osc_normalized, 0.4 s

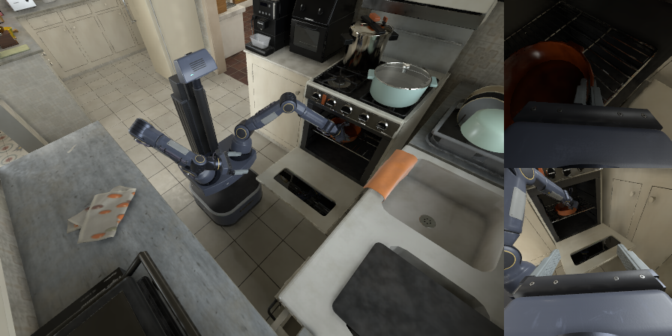R 327 -49 792, 39 85 -37, 90 -43 -5, 110. L 543 699 578, 45 64 -63, 68 -70 -23, 6. Camera 939 -495 1665, -49 40 -77, 69 72 -6

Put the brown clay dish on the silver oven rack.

[0.000, 0.000, 0.000, 0.000, 0.000, 0.000, -1.00, -0.001, 0.261, -0.032, -0.008, 0.000, 0.000, 1.00]
